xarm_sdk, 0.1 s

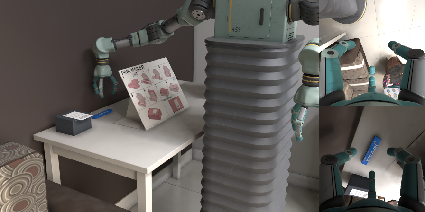R 67 -756 871, 0 0 -100, 1 100 0, 80, tips 0 -48 147, 41 24 147, -41 24 146. L 324 286 960, 0 0 -100, -34 94 0, 88, tips 0 51 147, 45 -26 147, -45 -26 146. Base. Camera 1447 483 1373, -80 -52 -30, -54 84 0
right.set_servo_cartesian([67.2, -755.9, 870.7, 179.9, 0.2, 179.4])
right.set_gripper_position(476)
right.move_thumb(0.0, -47.9, 146.8)
right.move_index(41.3, 24.1, 146.8)
right.move_middle(-41.3, 23.6, 146.3)
left.set_servo_cartesian([323.8, 286.3, 960.0, 179.9, 0.2, -160.2])
left.set_gripper_position(523)
left.move_thumb(0.0, 51.4, 146.9)
left.move_index(44.7, -25.9, 146.9)
left.move_middle(-45.2, -26.1, 146.3)
base.move(0.0, 0.0, 0.0)

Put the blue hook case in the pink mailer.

right.set_servo_cartesian([67.8, -755.7, 869.3, 180.0, 0.1, 179.4])
right.set_gripper_position(464)
right.move_thumb(0.0, -45.9, 146.8)
right.move_index(39.3, 23.1, 146.8)
right.move_middle(-39.4, 22.7, 146.3)
left.set_servo_cartesian([323.8, 286.2, 960.2, 179.9, 0.1, -160.2])
left.set_gripper_position(520)
left.move_thumb(0.0, 51.2, 146.9)
left.move_index(44.9, -25.8, 146.9)
left.move_middle(-45.3, -26.3, 146.3)
base.move(0.1, 0.0, 0.0)
